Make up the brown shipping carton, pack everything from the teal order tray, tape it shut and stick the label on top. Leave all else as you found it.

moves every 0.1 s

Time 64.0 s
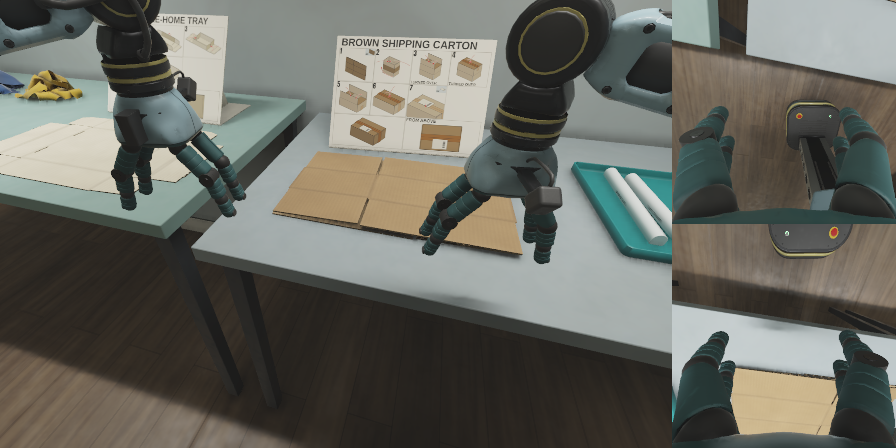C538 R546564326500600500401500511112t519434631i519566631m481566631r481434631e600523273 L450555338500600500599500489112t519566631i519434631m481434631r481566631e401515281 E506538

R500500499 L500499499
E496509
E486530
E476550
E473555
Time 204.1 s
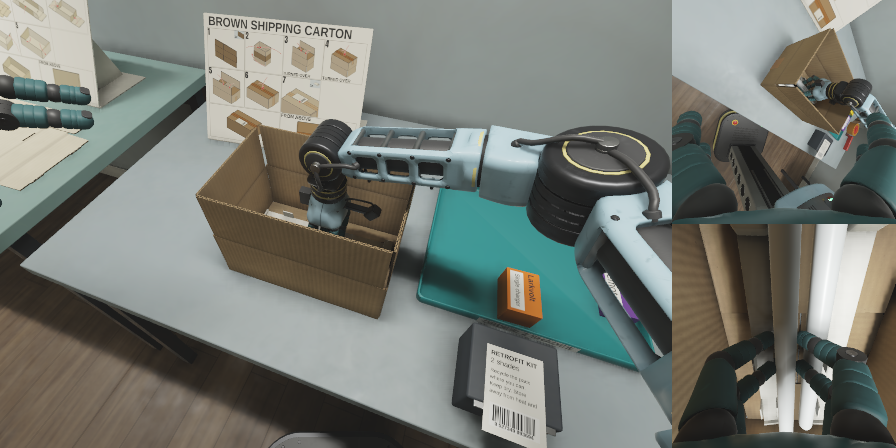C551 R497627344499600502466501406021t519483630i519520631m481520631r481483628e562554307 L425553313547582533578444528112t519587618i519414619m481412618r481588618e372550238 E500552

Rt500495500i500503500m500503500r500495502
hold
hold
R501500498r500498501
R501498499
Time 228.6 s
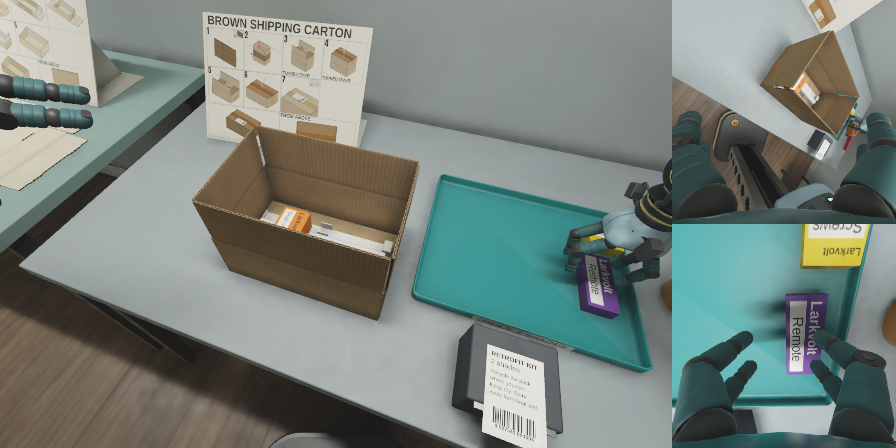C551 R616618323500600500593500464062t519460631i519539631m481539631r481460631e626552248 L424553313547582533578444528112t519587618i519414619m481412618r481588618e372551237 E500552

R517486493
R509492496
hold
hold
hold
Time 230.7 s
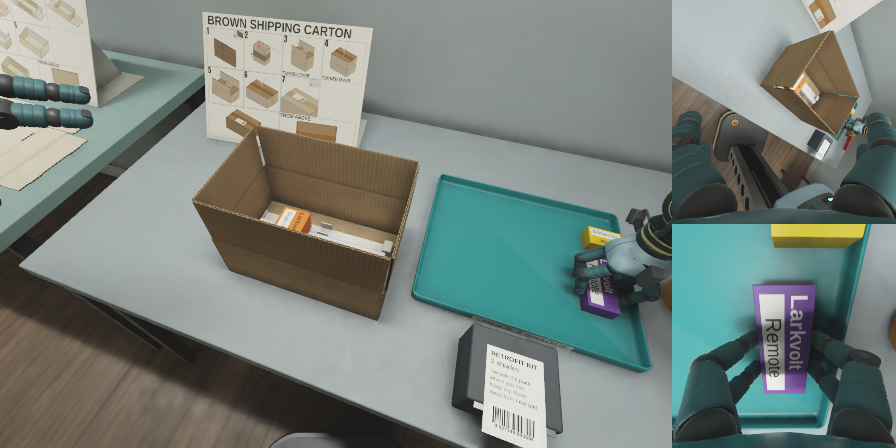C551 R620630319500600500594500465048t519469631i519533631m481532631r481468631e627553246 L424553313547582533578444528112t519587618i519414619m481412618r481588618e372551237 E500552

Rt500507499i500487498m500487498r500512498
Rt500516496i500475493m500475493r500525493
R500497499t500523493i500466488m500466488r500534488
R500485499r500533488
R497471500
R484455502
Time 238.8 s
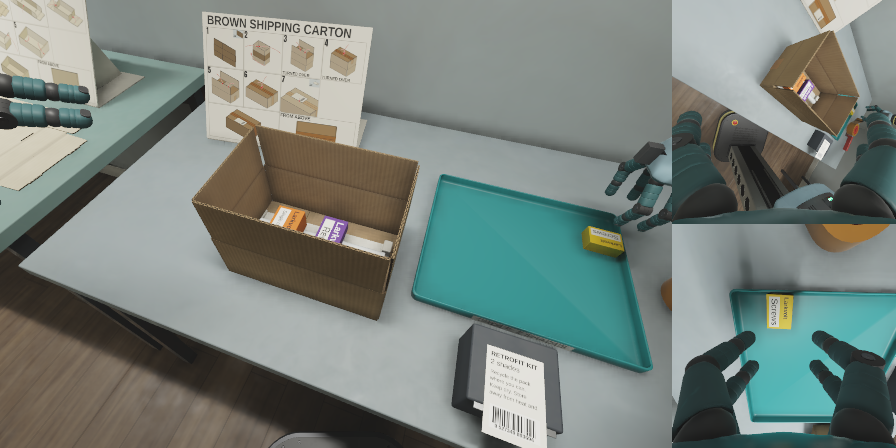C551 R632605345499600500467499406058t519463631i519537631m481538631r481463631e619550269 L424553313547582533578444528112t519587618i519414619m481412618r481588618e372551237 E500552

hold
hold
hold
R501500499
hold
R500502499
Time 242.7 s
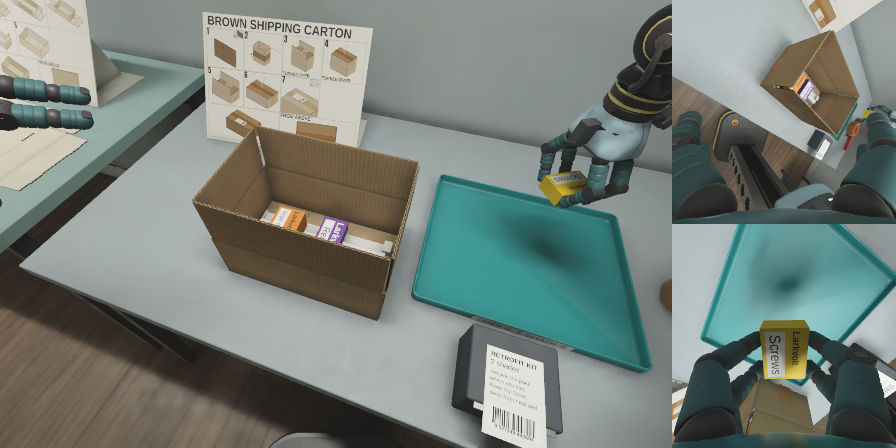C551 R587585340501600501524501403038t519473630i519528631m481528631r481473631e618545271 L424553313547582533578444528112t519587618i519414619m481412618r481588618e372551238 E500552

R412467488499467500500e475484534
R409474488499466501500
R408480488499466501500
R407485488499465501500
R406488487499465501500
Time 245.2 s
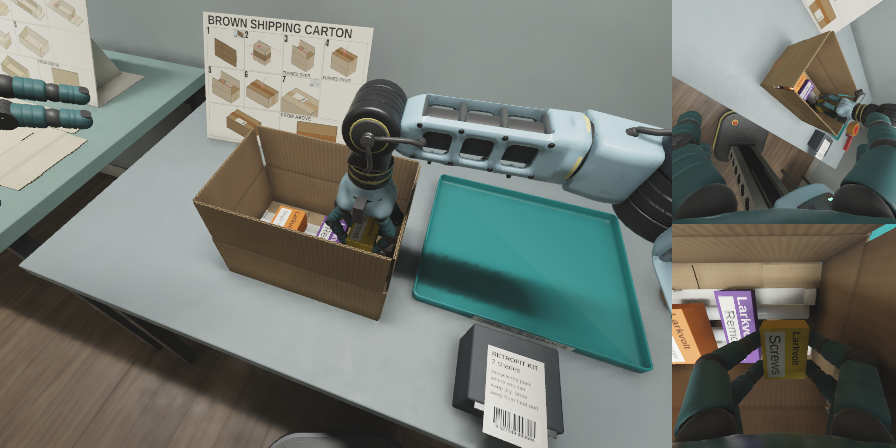C551 R511608331500600500594500466038t519473630i519528631m481528631r481473631e582551302 L425553313547582533578444528112t519587618i519414619m481412618r481588618e372551237 E500552

R501544498
R501535498
R501526498t500516496i500474492m500474492r500524492
R501516499t500505499i500491498m500491498r500508498
Rt500499500i500501500m500501500r500499500
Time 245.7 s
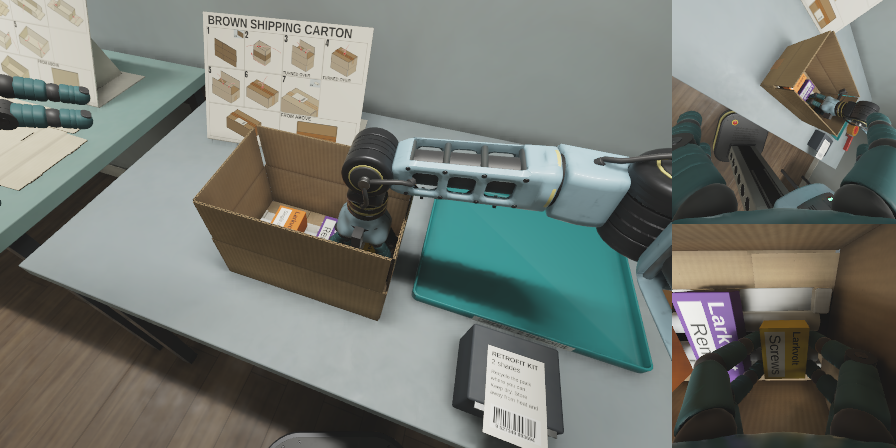C551 R511622331500600500594500466039t519473631i519529631m481529631r481473631e582557302 L425553313547582533578444528112t519587618i519414619m481412618r481588618e372551237 E500552

Rt500497500i500503500m500503500r500497500
Rt500495500i500505500m500505500r500495500
Rt500495500i500505500m500505500r500494500
Rt500495500i500503500m500503500r500496500
Rt500498500
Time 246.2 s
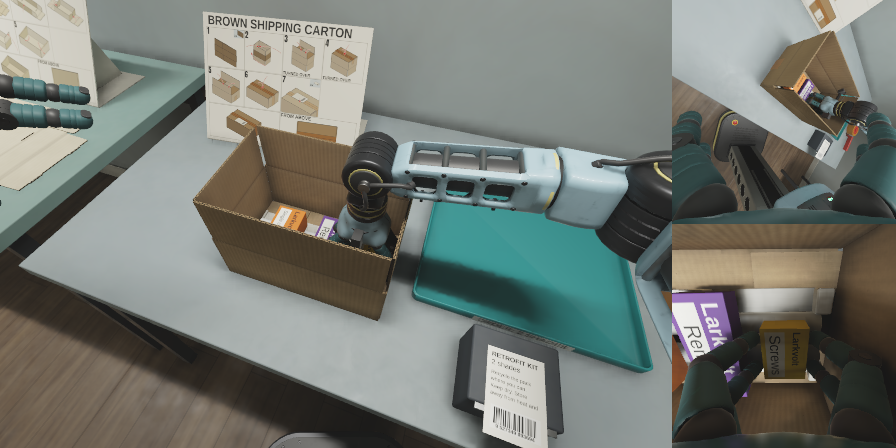C551 R511623331500600500594500466050t519467631i519533631m481534631r481467631e582557302 L425553313547582533578444528112t519587618i519414619m481412618r481588618e372551237 E500552

R501498499
R501487499
R501472499i500501500
R501452499
R501437499
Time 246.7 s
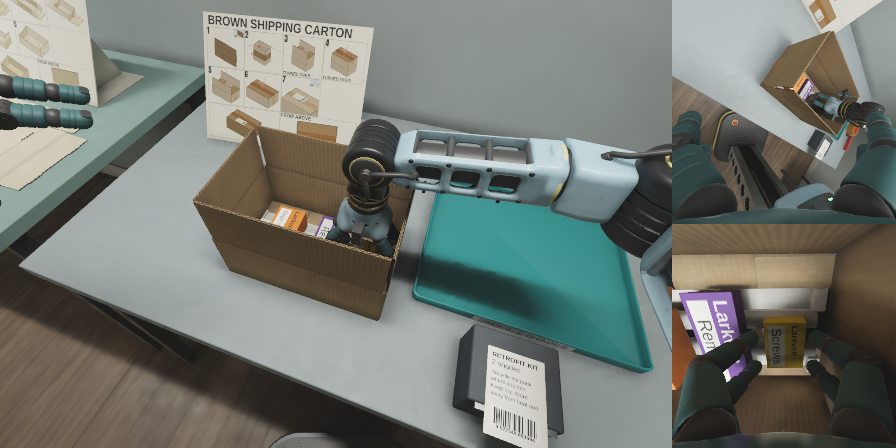C551 R511616331500600500594500466051t519466631i519534631m481534631r481466631e582555302 L425553313547582533578444528112t519587618i519414619m481412618r481588618e372551237 E500552

R501426499
R501421499
R501419500
R501418500e493462498
R501418499e490460497
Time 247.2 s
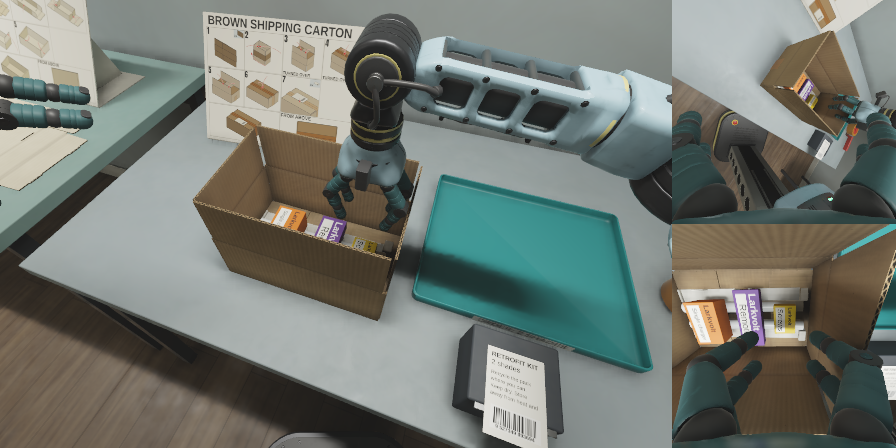C551 R511587331500600501594501466052t519466631i519534631m481534631r481466631e582542302 L425553313547582533578444528112t519587618i519414619m481412618r481588618e372551237 E500552

R501420499e488454494
R501431498e489454491
R501445499e490458490
R501465498e493471492
R501481499
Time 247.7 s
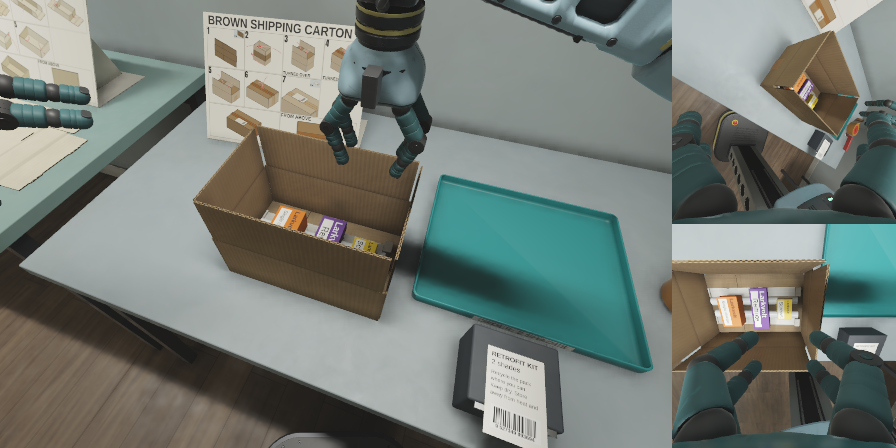C551 R511562331500600500594500466052t519466631i519534631m481534631r481466631e578526299 L425553313547582533578444528112t519587618i519414619m481412618r481588618e372551237 E500552

hold
hold
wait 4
R502499499
hold
hold
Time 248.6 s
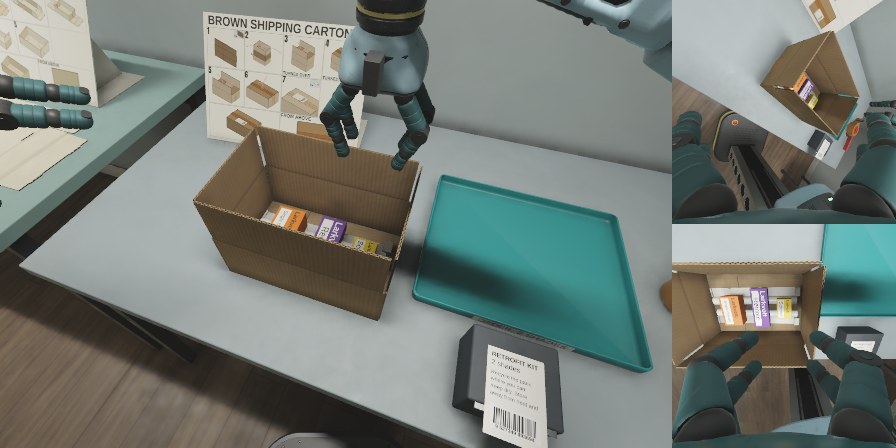C551 R512560331500600500594500466052t519466631i519534631m481534631r481466631e578524298 L425553313547582533578444528112t519587618i519414619m481412618r481588618e372551237 E500552

B500502498
B502509494
R501500499 B504519488
B507530482
B509539476
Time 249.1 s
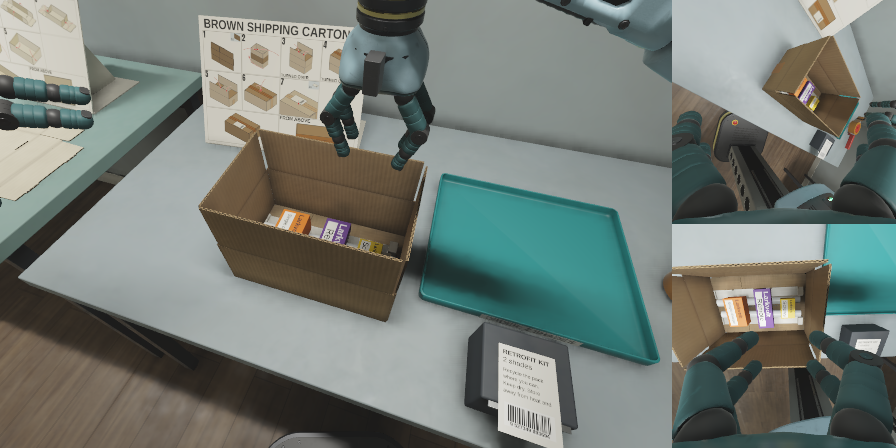C551 R511560331500600500594500466052t519466631i519534631m481534631r481466631e578524299 L424553313547582533578444528112t519587618i519414619m481412618r481588618e373551236 E500552

B511547471
B512554466
B514558463
B515561461
B515562461
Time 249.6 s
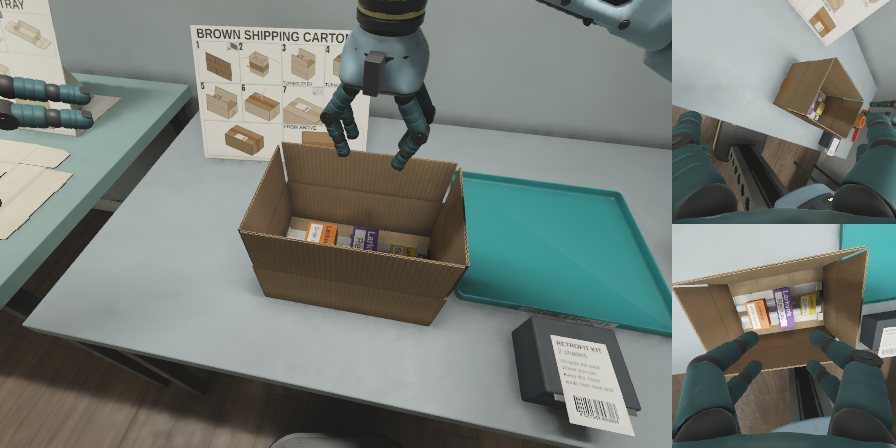C551 R512560331500600500594500466052t519466631i519534631m481534631r481466631e580524299 L424553313547582533578444528112t519587618i519414619m481412618r481588618e375551235 E500552

B515562461
B514560462
B513556465
B511550469
B510542473
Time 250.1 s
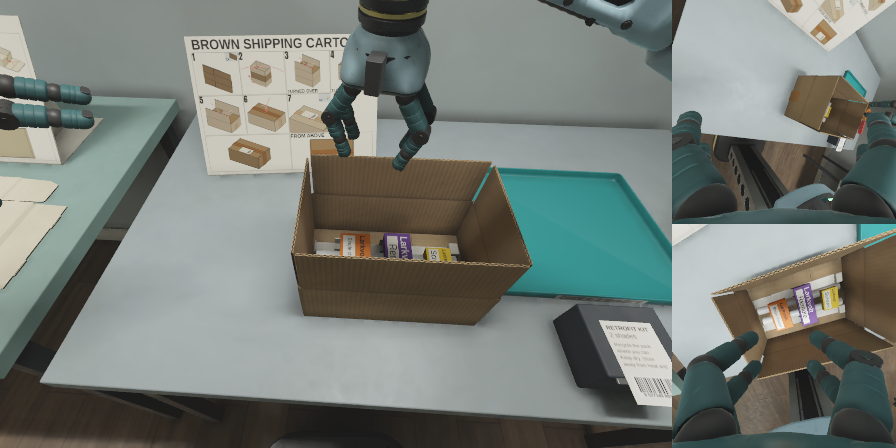C551 R512560331500600500594500466052t519466631i519534631m481534631r481466631e581524298 L425553313547582533578444528112t519587618i519414619m481412618r481588618e375551236 E500552

B508533479
B505524485
B503514491
hold
hold
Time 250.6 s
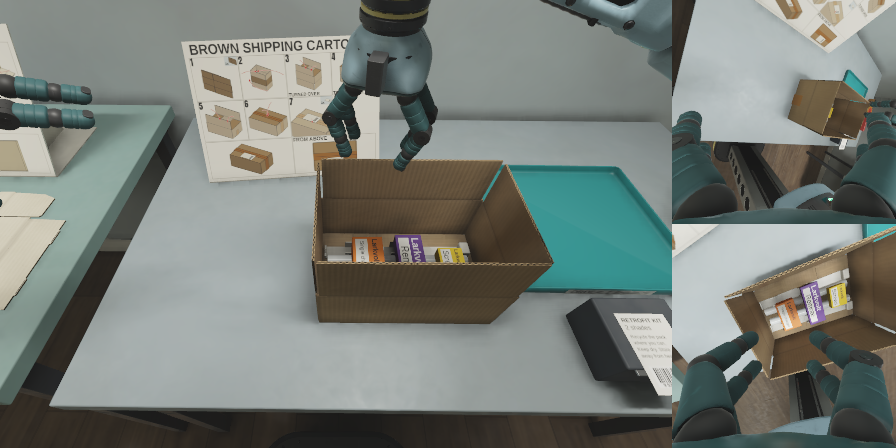C551 R512560331500600500594500466052t519466631i519534631m481534631r481466631e579524298 L425553313547582533578444528112t519587618i519414619m481412618r481588618e373551238 E500552

hold
hold
hold
hold
hold
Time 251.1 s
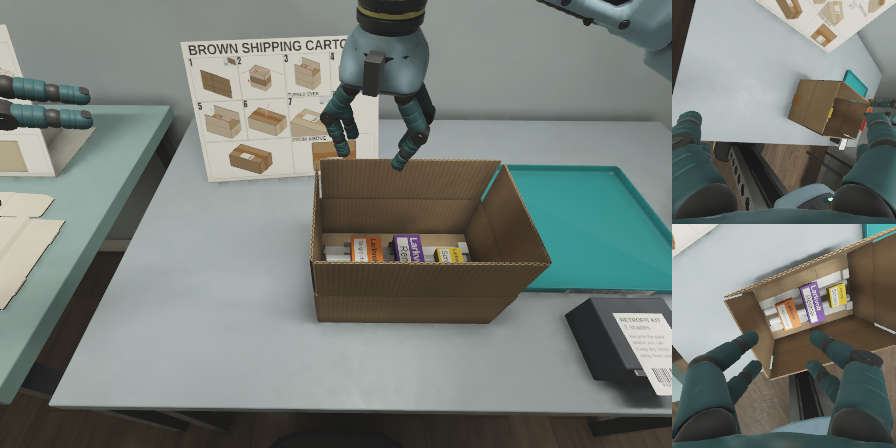C551 R512560331500600500594500466052t519466631i519534631m481534631r481466631e578524298 L425553313547582533578444528112t519587618i519414619m481412618r481588618e372551237 E500552

hold
R508490502498504503500t500505500i500495500m500495500r500504500 L511500505499501504500
R516478505496508505500t500512500i500488500m500488500r500512500 L521501513497502508500
R529463511493515510500t500512500i500488500m500488500e517488488 L537503522495504513500
R543455515490521514500t500511500i500488500m500488500r500512500e523487485 L550505528494505516500
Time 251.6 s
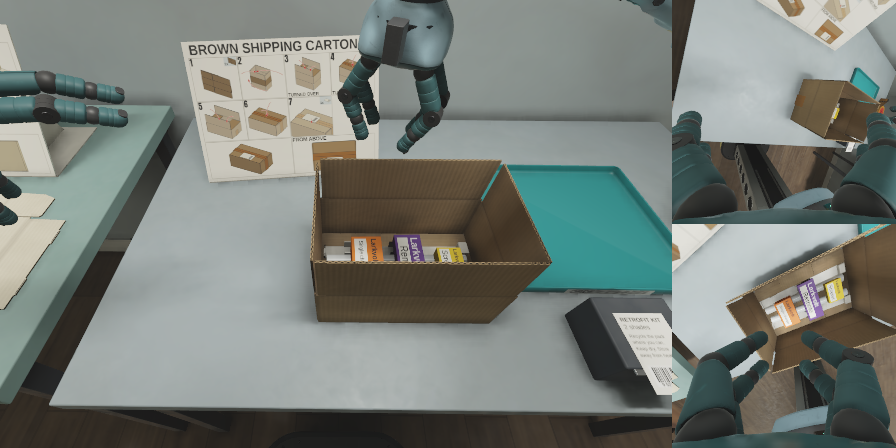C551 R517553333494600496590504457031t519477631i519524631m481524631r481476631e581523297 L431554317540587529583452528112t519587618i519414619m481412618r481588618e373546244 E500552

R558458519488529518500t500505500i500494500m500495500r500505500 L561509529494506518500
R570469520486534520500t500505499i500491498m500490498r500509498 L568513527494506518500
R578490518485538520500t500504500i500496500m500495500r500504500 L572517522496507517500e540454566
R582509514485539519500i500496500m500496500r500504500 L574521518497507516500e547459562
R581525508486539517500t500504499i500493498m500493498r500506498 L575525511498508514500e552465557
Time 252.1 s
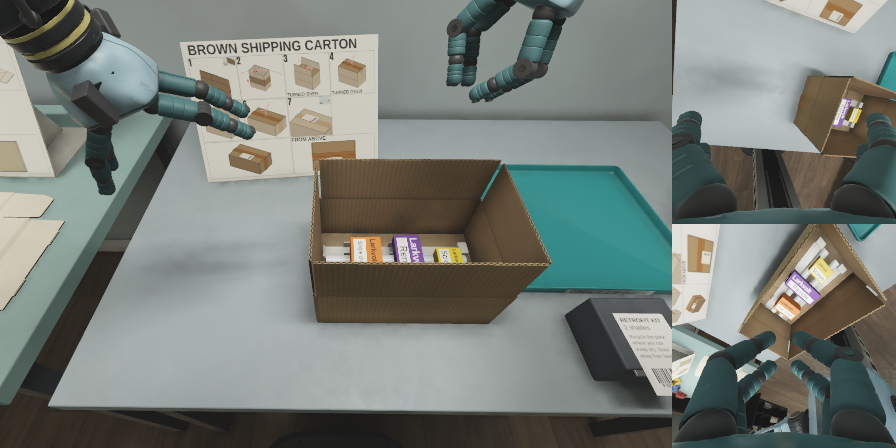C551 R543546340464592488558512420015t519484631i519516631m481515631r481484630e597525289 L456560327521596519594475523112t519587618i519414619m481412618r481588618e384527269 E500552

R579536502487537514500t500512495i500481492m500481492r500519492 L574527506498509513500e557471554
R573546497488534512500t500502500i500496499m500496499r500503499 L573529499499509512500
R565555494490530509500t500505499i500492497m500491497r500508498 L572530494499509511500
R555564492492525507500t500494503i500510504m500509504r500492504 L571530488500510509500
R546570491494520504500 L569529484500510508500
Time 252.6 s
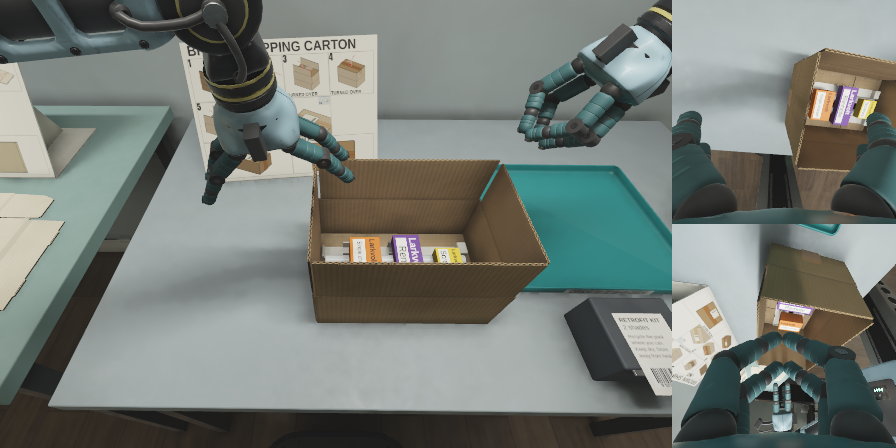C551 R569566340446584495518505402004t519488630i519509629m481509629r481490629e616539273 L484572326506599514599492511112t519587618i519414619m481412618r481588618e407518288 E500552

R539572490495517503500 L566526479500510507500e564493526
R534570490496514502500m500504501 L562522477500510506500e561495519
R527558491497512502500 L551517478500508504500
R521545493498509501500 L539512481500507503500
R512527496 L524507487
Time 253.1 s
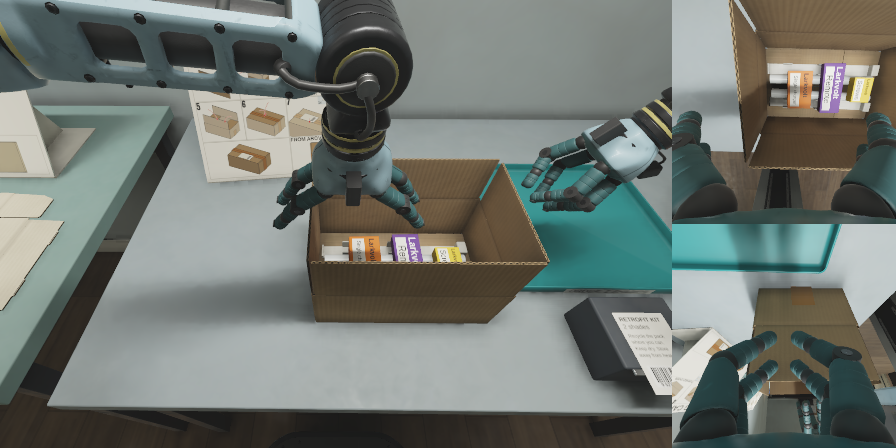C551 R581589337442582501500501400014t519485631i519515631m481515631r481485631e622548261 L505579319500599514600500500112t519587618i519414619m481412618r481588618e429515296 E500552

R505513497499503500500
hold
hold
hold
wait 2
R498499500 L499499500
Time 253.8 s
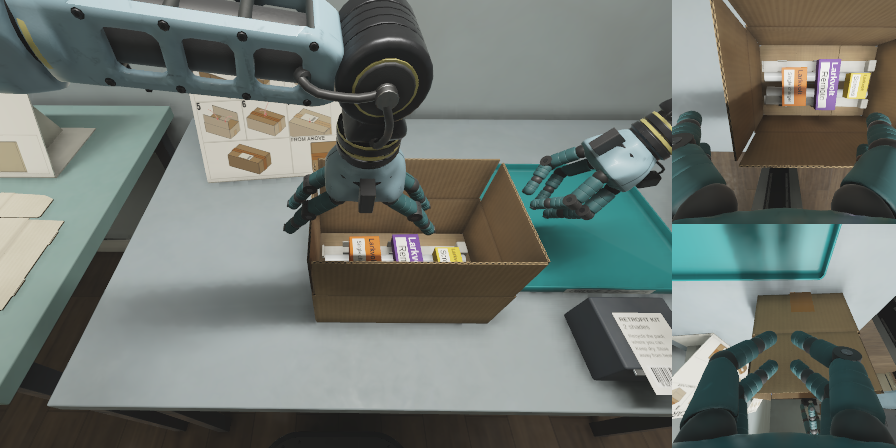C551 R582591337442582501498500400014t519485631i519515631m481515631r481485631e623549260 L507580318500599514600500499112t519587618i519414619m481412618r481588618e432515296 E500552

L498499500
hold
R498499499
hold
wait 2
R497499499 L499508499
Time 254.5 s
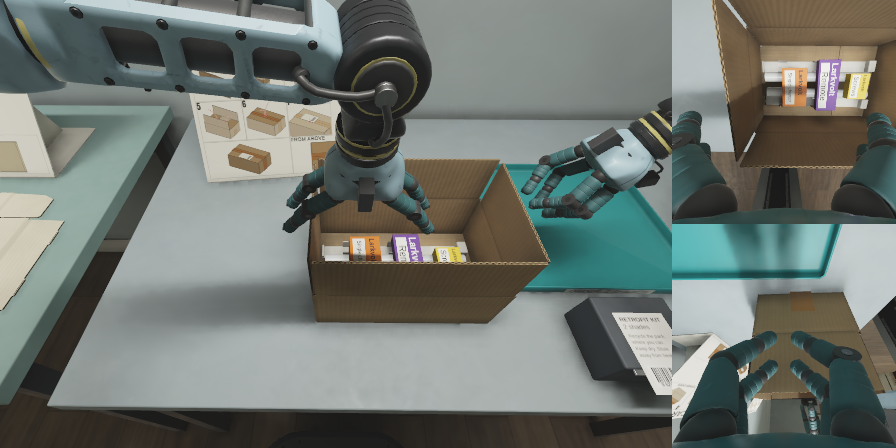C551 R581591337442582501498500400014t519485631i519515631m481515631r481485631e623549260 L507579318500599514600500499112t519587618i519414619m481412618r481588618e432515296 E500552

R495498499 L499517499
R493498499 L499529499
R492498499 L499536499501500499500
R492498499 L500534498
R491498499 L502526498
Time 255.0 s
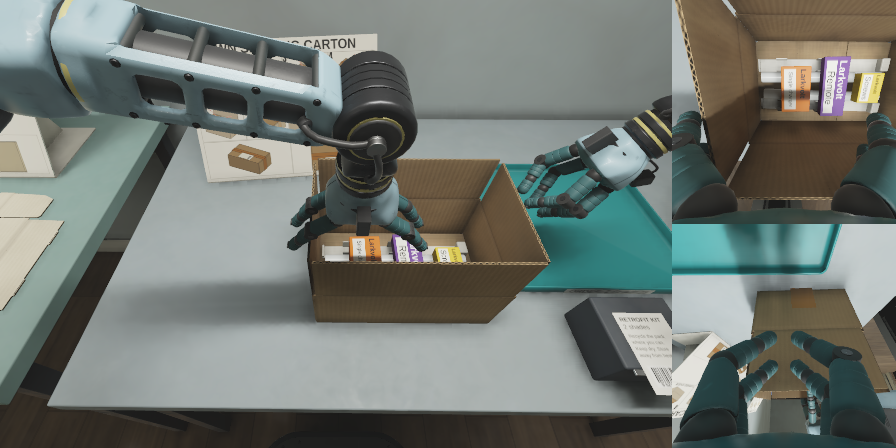C551 R579591337442582501498500400014t519485631i519515631m481515631r481485631e623548261 L507591318500599514600500499112t519587618i519414619m481412618r481588618e433519298 E500552

R488497499 L504515498
R484496499 L507506498m500501500
R479496499 L508501499
R474497500 L508499499m500502501
R470500500 L507499499
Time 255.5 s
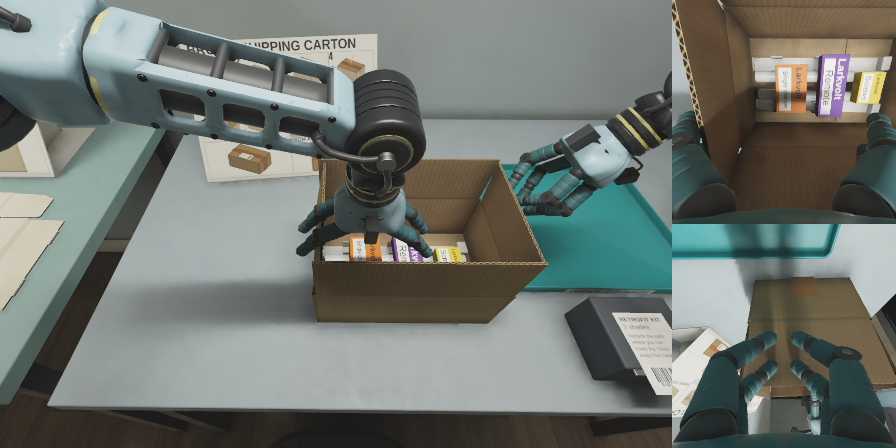C551 R572590337443582501498500400014t519485631i519515631m481515631r481485631e622548262 L510593318500599514600500499112t519587618i519414619m481413618r481588618e436521299 E500552

R467503499 L505499499
R465508499 L504499499
R464513499 L503499499
R466517499 L505499499m500499499
R470519499m500502500 L507499499
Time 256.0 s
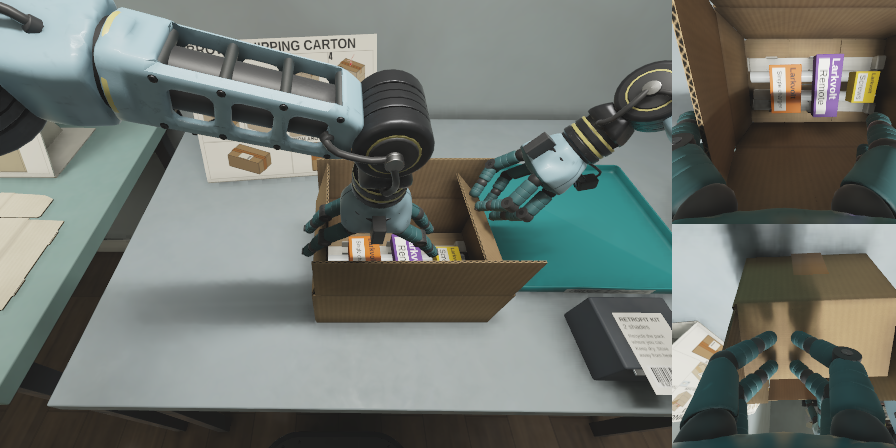C551 R560594338443582501498500400014t519485631i519515631m481514631r481485631e621549266 L512593318501599514600499499112t519587618i519414619m481413618r481588618e437521300 E500552

R476519499 L512500499
R482518498 L517501499m500498499
R488514498 L522504498
R491512498 L525507499
Rm500499500e499500503 L526512499
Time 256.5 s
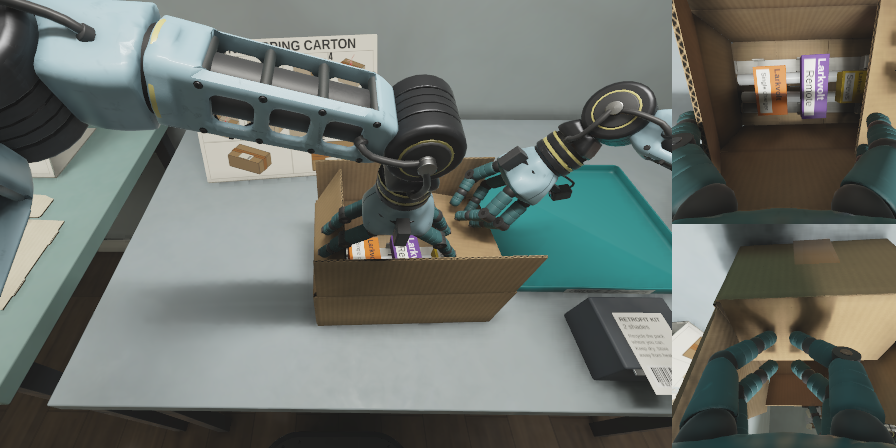C551 R554599338443582501498500400012t519485631i519513630m481516631r481485631e620550268 L519595318501599514600500499112t519587618i519413618m481410616r481588618e444522300 E500552

Ri500503502 L526516499i500498499m500502501
L524520499
L522524498m500503502
Ri500504502 L517525499
R499500499500500501500i500502501r500501500 L513524499i500501501m500504503
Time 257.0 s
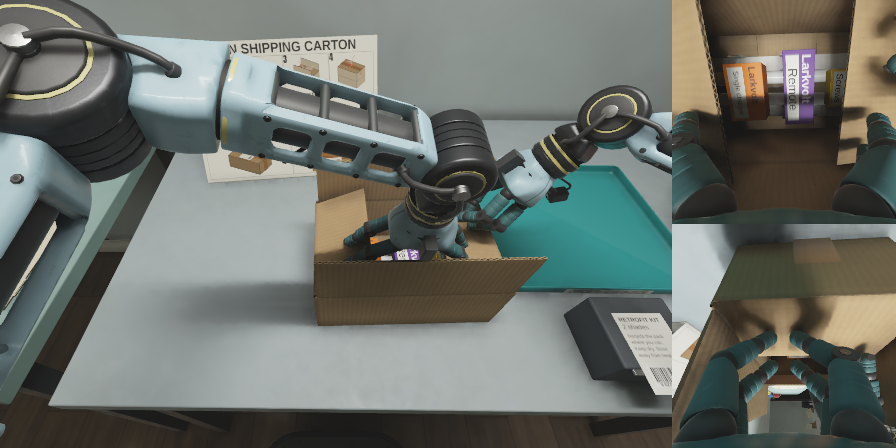C551 R554600338443582501499500400012t519486631i519514631m481515631r481485631e619550269 L527603318500599514600501499112t519587618i519411617m481409616r481588618e454527301 E500552

R500489497499500505500t500504499i500494499m500493498r500508498 L509521499m500505503
R501475495497501510500t500509497i500487495m500486495r500515494 L505517499m500506504
R503453491494503517500t500515493i500477488m500477489r500523488 L502513500
R504436491492504524500t500515493i500478488m500478489r500522488 L501510500m500506503r500498501
R505430504489505532500t500499503i500503504m500502503r500498503
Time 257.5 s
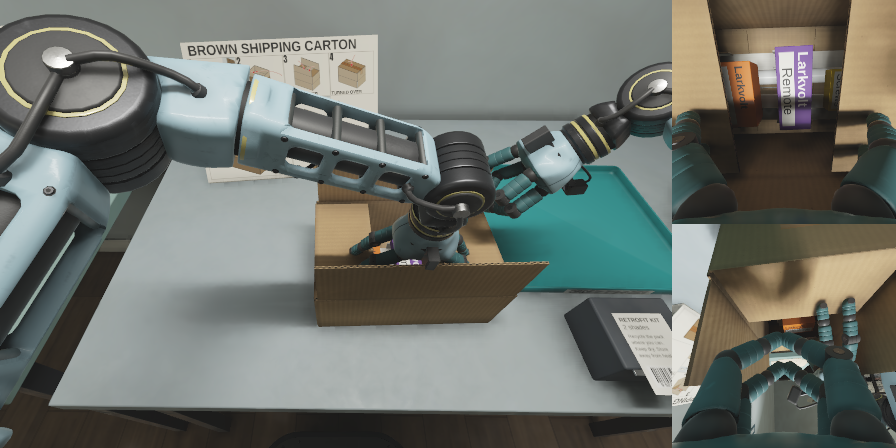C551 R555586335429570498496493400000t519493628i519504627m481506628r481495628e621550265 L529608318501599514600500499112t519587618i519412618m481413618r481588617e457531301 E500552

R504434524487505539500i500503504m500502503 Lm500505503
R503452548486505541500t500500502i500501503m500500502r500499502e479507540
R500471564486505540500t500504500i500498501m500497501r500503501e466514556 Lm500501501
R499486563489505534500t500505498i500494498m500494498r500506498e461516556 Le503499499
R498495552492505526500t500513494i500482490m500482491r500518491 Lm500501501
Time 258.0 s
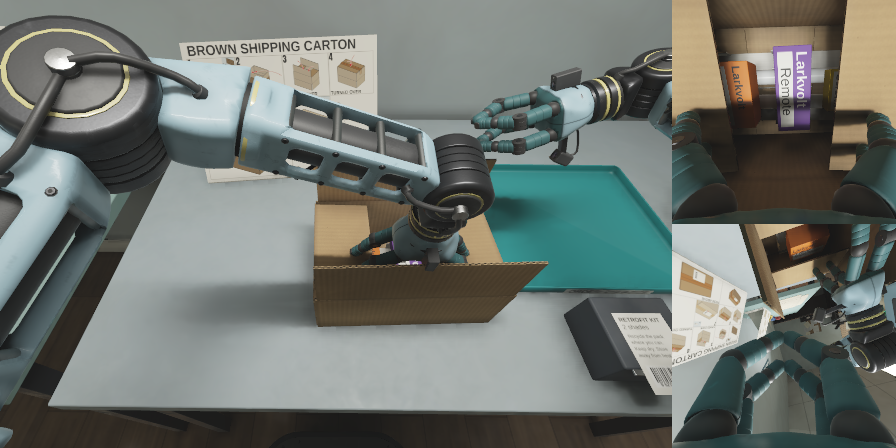C551 R555570354404527494498474404000t519494631i519506631m481506631r481494631e613552278 L529608317501599514600499499112t519587618i519412618m481413618r481587618e456531301 E500552

R498498533496504516500t500508497i500489495m500489495r500511495 Lm500501501
Rt500503499i500495498m500496498r500504498
Rt500502499i500496498r500503498
Lm500501501
Rm500496498 Lr500501499
hold
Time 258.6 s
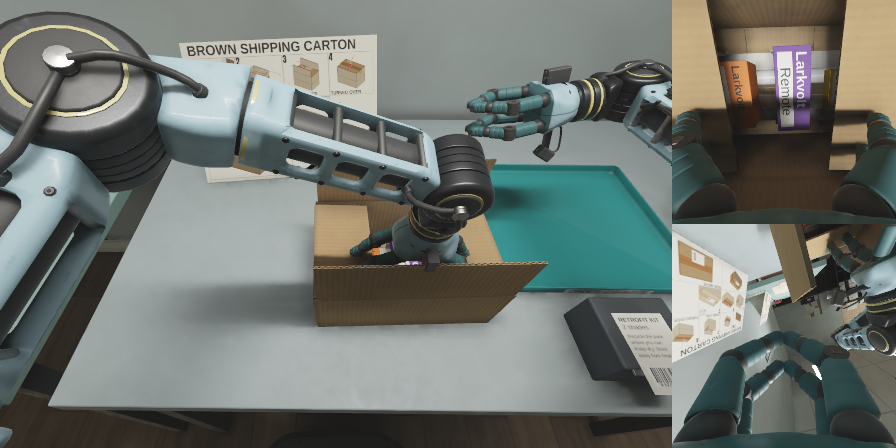C551 R555570360401517496499471404000t519493631i519506631m481506631r481493630e607555285 L529609317501599514600499499112t519587618i519412618m481413618r481587618e457530301 E500552

R499501499i500496498
R496510500500498500500t500502499 Lm500501501r500502499
R494520501500496500500 Lm500501500
R494525501m500497498 Lr500502499
R496523500
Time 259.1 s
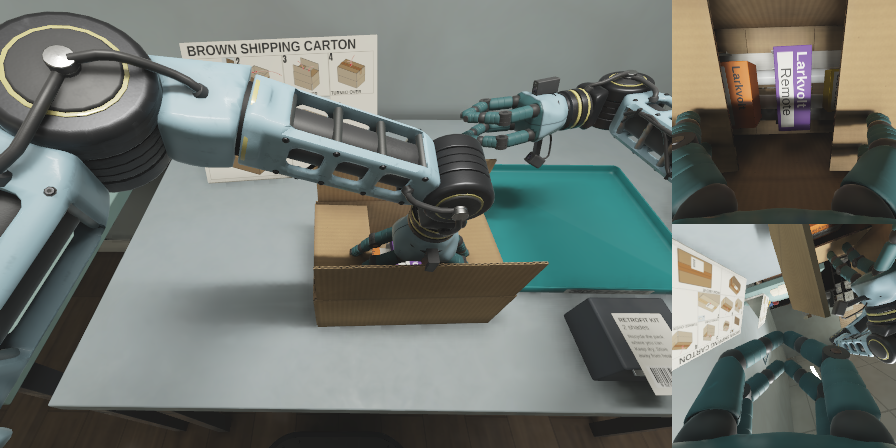C551 R554575361402517493502471404000t519493631i519506631m481507631r481494630e604557288 L529609317501599514600499499112t519587618i519412618m481414619r481589617e457530301 E500552

R498518497 Lm500500499
R499512494500500500500r500503499 Lm500499499
R499508488 Lm500498499
R499506481 Lr500499501
R500506474 Lm500498499r500498501
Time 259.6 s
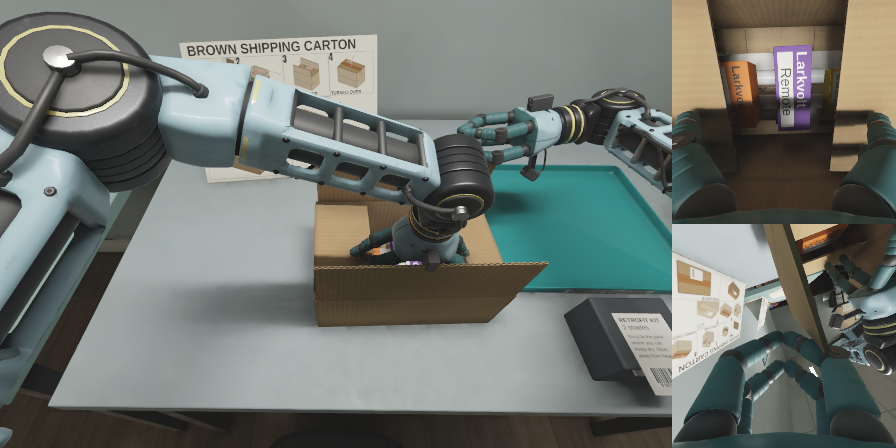C551 R553580357402516493502471404000t519493631i519506631m481507630r481494630e606559286 L530609317501599514600499499112t519587618i519412618m481413618r481589617e457530301 E500552

R500508469 Lm500499499
R500514465 Lm500499499
R500521462t500502499
R500529463502500500500i500497499 Lr500499501
R500535466505499500500 L499500500
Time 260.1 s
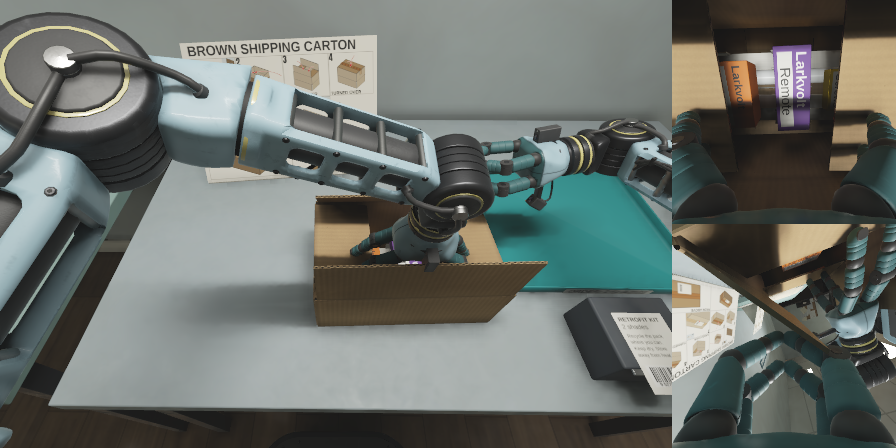C551 R554586344402517494501472404000t519493631i519507631m481507630r481494630e615560275 L530609318501599514600499499112t519587618i519412618m481412618r481588617e457530301 E500552

R500537472510499500500i500496498 L499490501r500498501
R500537478515499501500 L495479504
R500533485519500501500 L475472520500498500500
R500529490521500501500 L455472538500497500500
R499522494517500500500 L454486552r500502499
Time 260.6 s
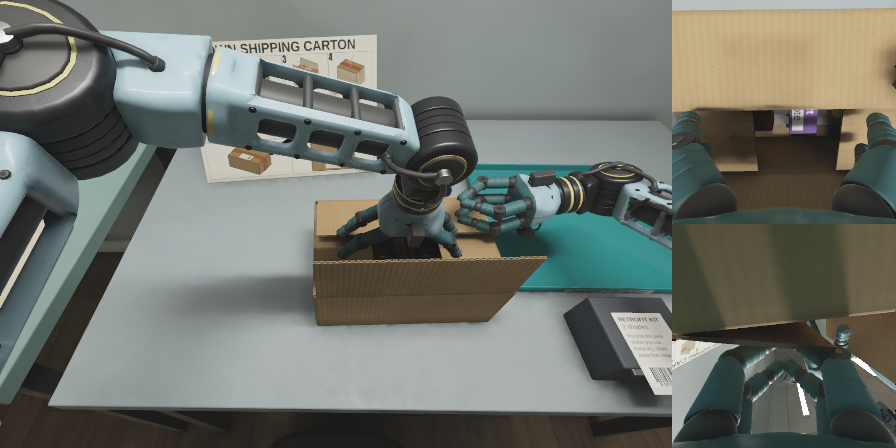C551 R554598338401517497502492400000t519493631i519506630m481507630r481494630e618563268 L522601325501599514600499501112t519587618i519412618m481413618r481586619e451527302 E500552

R499515497512500500500t500505497i500491496m500491496r500509496 L466503555m500499500
R499509499507500500500t500513493i500480489m500480489r500520489 L482518543500499501500
Rt500519489i500471481m500471481r500529481 L493524527
L497520513m500501500
Ri500471481
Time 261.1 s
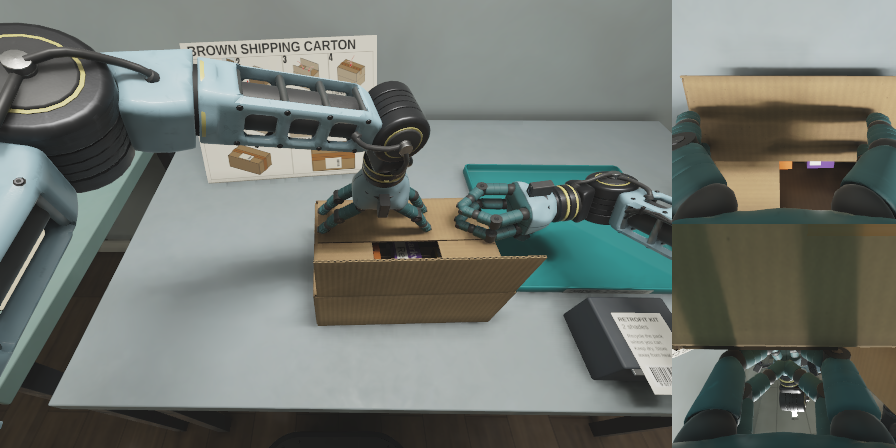C551 R554601337401516498502500400000t518496629i519506630m481505630r481495630e618565267 L516607338500599514600500502112t519587618i519412618m481412618r481588618e447532304 E500552

hold
R500503500500500499500t500518490i500470480
Ri500470481
Lr500498501
R500501500
R500491500501499499500
R501476499 Lr500498501
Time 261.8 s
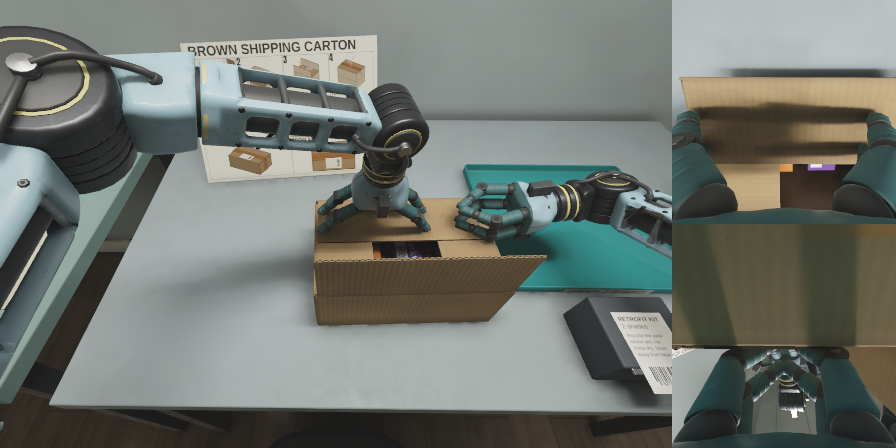C551 R554601337401517498502500400000t518495629i519505631m481505630r481495630e618564268 L516607339500599514600500502112t519587618i519412618m481412618r481588617e447533304 E500552

R503453497502497500500
R504435491503496500500
R504428476506495501500
R504432458509495501500
R502449437513495502500
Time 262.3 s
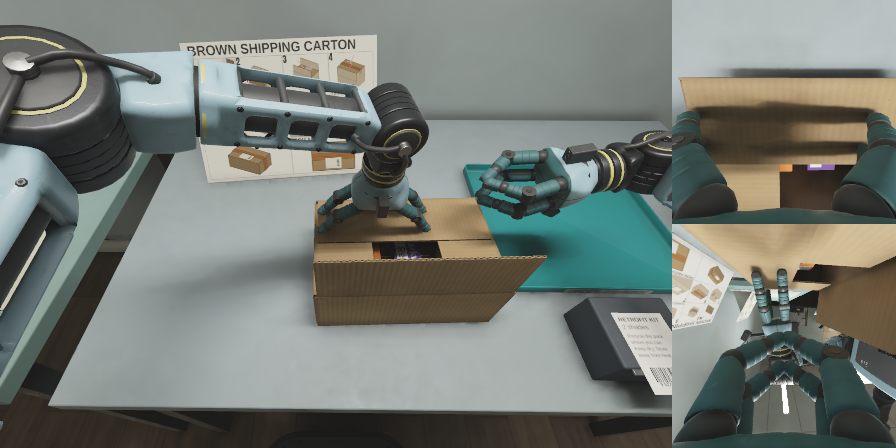C551 R555579331402517495506506400000t518495629i519505631m481505630r481495630e623557260 L516607338500599514600500502112t519587618i519412618m481412618r481588618e447533304 E500552

R500468421515496502500
R497484410517496503500t500516491i500474483m500475484r500524484e510474419
R496494409518496503500t500509495i500483490m500484491r500515491e502476417 Le502499499
R496504426524495504500t500503499i500493496m500494497r500505497
R497513448529495505500t500499500i500498498m500499499r500501499 Lm500501501
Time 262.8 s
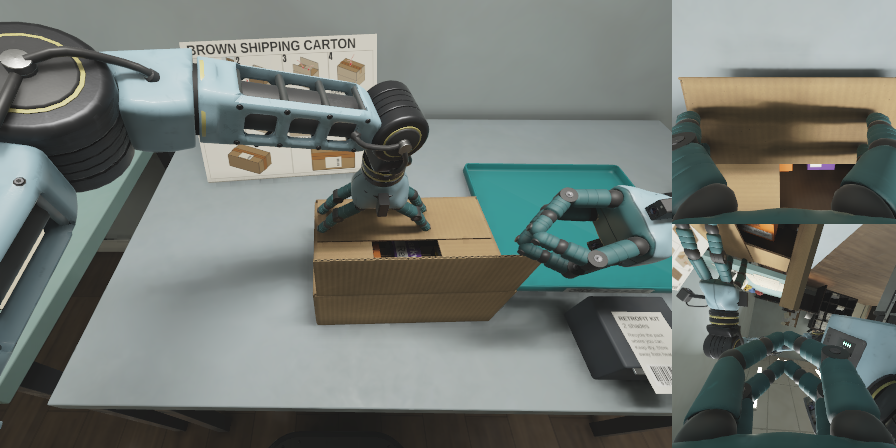C551 R555571300402516495510529405000t518494630i519505631m481506630r481494630e626547230 L516606339500599514600500502112t519587618i519412618m481412618r481588618e447532304 E500552

R497522473534494505500r500501499
R498527489535494505500
R498526498531495504500
R499522503525496503500
R498516512 Lm500503502
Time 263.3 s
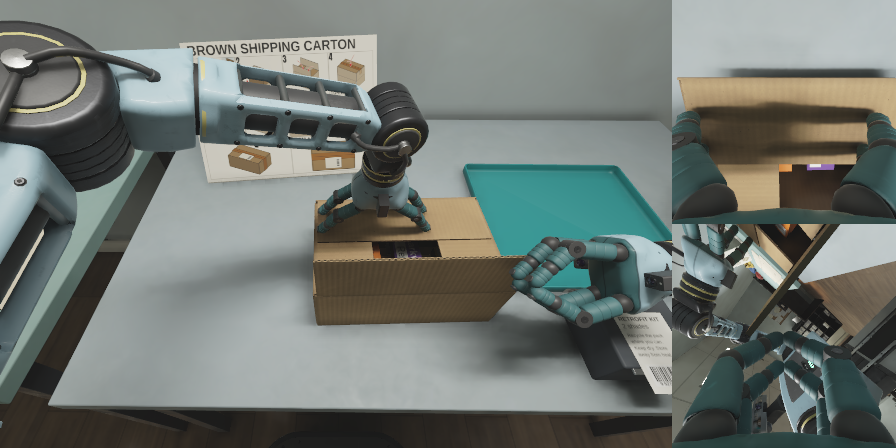C551 R555580294401512494512566426000t518493630i519506630m481507630r481493630e626547227 L516607339500599514600499502112t519587618i519412618m481411617r481587618e447532304 E500552

R499512523507499500500t500500501i500501501m500500501r500500501
R498509531498500499500
R498509535492500498500 Lm500503502
R497512537484501497500t501502498i500496497m500496497r500504497
R497516539477501495500t501511494i500483491m500484491r500516491
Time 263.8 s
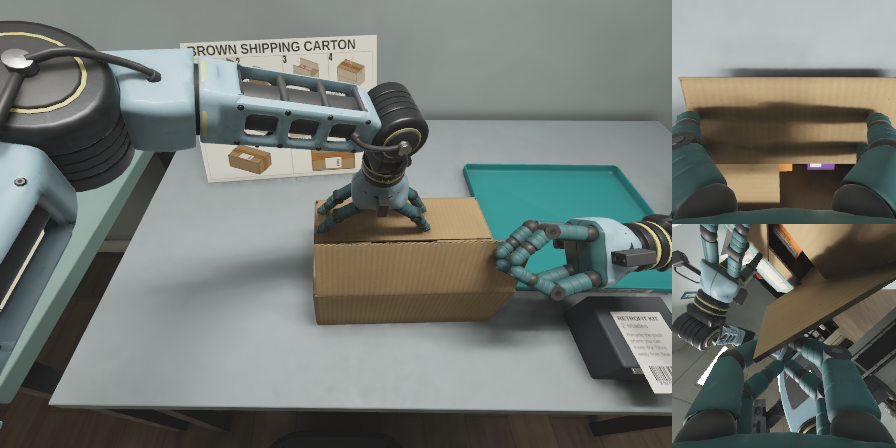C551 R555583303401512493514568428000t518491631i519507631m481507631r481492631e627551239 L516606339500599514600500502112t519587618i519412618m481412617r481587618e447532304 E500552

R497523538470503495500t501519489i500474483m500475483r500526483
R498528535466505494500t501517491i500478486m500477485r500523485
R498531529464507494500t501510495i500488493m500487492r500513492
R499532522464507494500t501503499i500498499m500497498r500503498 Lm500503502
R499531514466507495500t501500500i500503501m500501500r500499500
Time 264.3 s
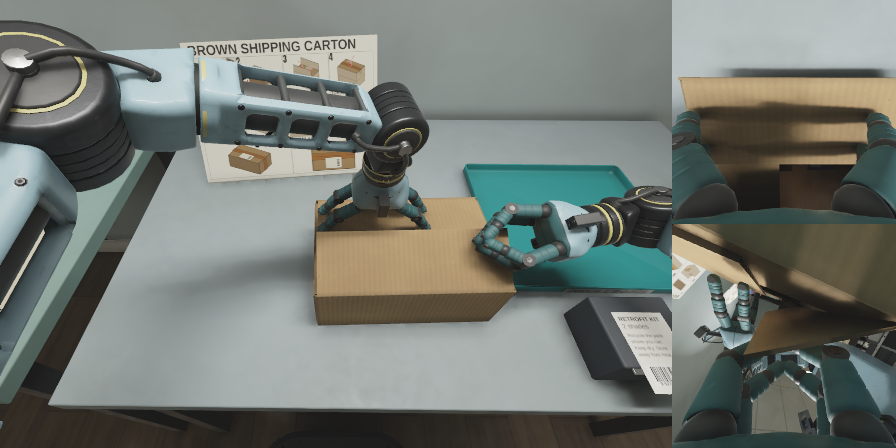C551 R554593318402516492513530405000t518492630i519503629m481506629r481494629e625556253 L516606339500599514600500502112t519587618i519412618m481412618r481588618e447532304 E500552

R499527508470506496500m500501500r500499500
R499521504478504497500t500508496i500491495m500489494r500511494
R500513501486503498500t500517491i500480487m500478486r500522486 L499500500
R504496500492502499500t500520489i500476484m500474483r500526483 L496489500
R508477499 L491474500t500499500i500499499m500502501
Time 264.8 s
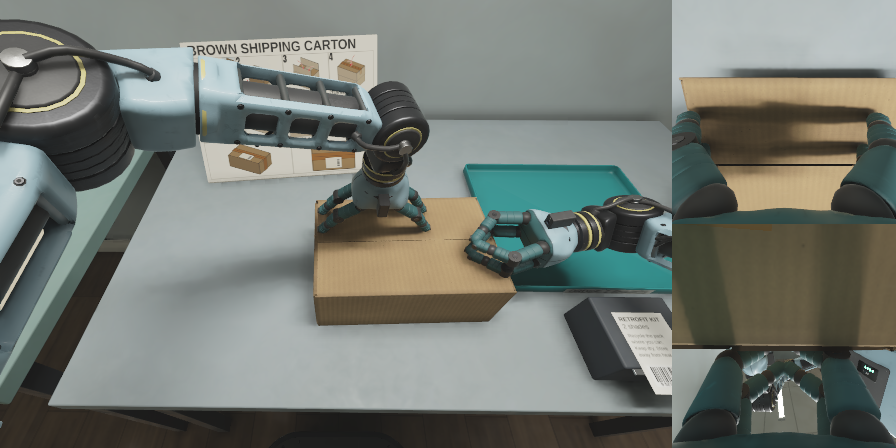C551 R554600320402517492508502400000t518493629i519503628m481505628r481495628e624558257 L516606338500599514600500502112t519587618i519412618m481413618r481587618e447532303 E500552

R514453499m500475484r500525484 L485453499t500501500i500501500m500502501
R520438500498500498500t501518491m500475485 L477436499t500494504i500505503m500507504r500493504
R531444505495501488500t501509495i500487492m500485492r500515492 L465428501500498498500t500488508i500512507m500513508r500487508
R541463512490502476500t500499499i500501499m500499499r500501499 L452429504500496497500t500489507i500512508m500512508r500488508
R550488520484506466500t500479502i500524503m500522503r500478503 L437438508500493495500t500492505i500511507m500512508r500489507
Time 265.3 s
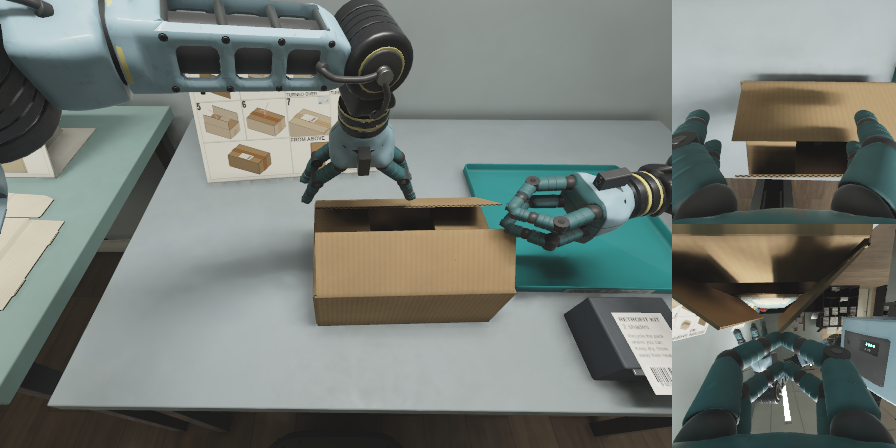C551 R563582321404526492507496400000t519492629i519504628m481505629r481494629e625553251 L506584339501599515600498503112t519577625i519421623m481424625r481577625e435522300 E500552

R555506526481511459500t500475502i500529503m500528502r500473502e497491517 L427447509499492493500t500486506i500514508m500512506r500488506
R561515529479517457500e496491520 L419455507499490492500t500486505i500514506m500513504r500488505
R565515529479522457500r500487500e494489521 L416459502500490490500t500488503i500513504m500512502r500489503e451496482
R569510527480528458500i500506500 L414463494500490489500t500487501i500511501m500513501r500488501e427505460
R571504525481532460500m500502500 L414465487501491488500t500495501i500506501m500503501r500495501e427512453
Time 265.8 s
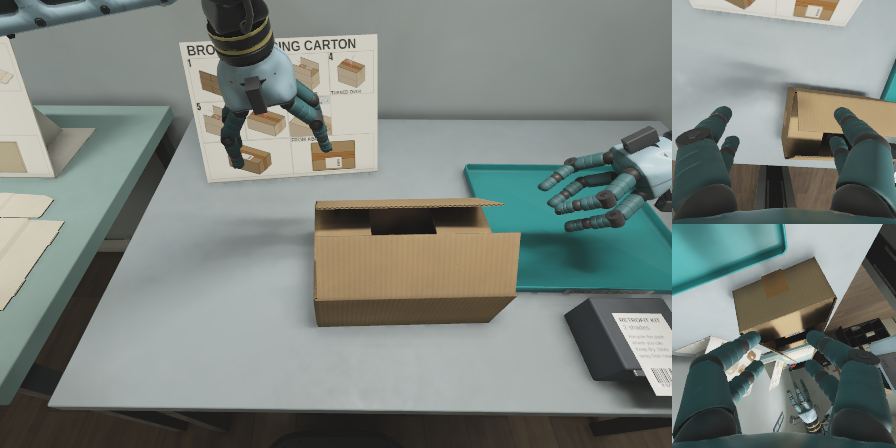C551 R587587332429570496478472407048t519468631i519532631m481533631r481468631e624549257 L477565342511598515598487515103t519558631i519439631m481442631r481560631e408518289 E500552

R572497522482535462500 L413468478502491486500t500490502i500516503m500515503r500484503e426518445
R572492519484538464500 L414472471503491485500t500497500i500504500m500504500r500496500
R571487515486541466500 L417477462503491484500t500498499i500502499m500501499
R570483511487543467500 L420481455504492483500i500499498m500498498r500501498
R567479505489543470500 L426487447506492481500t500493501i500512501m500512501r500488501
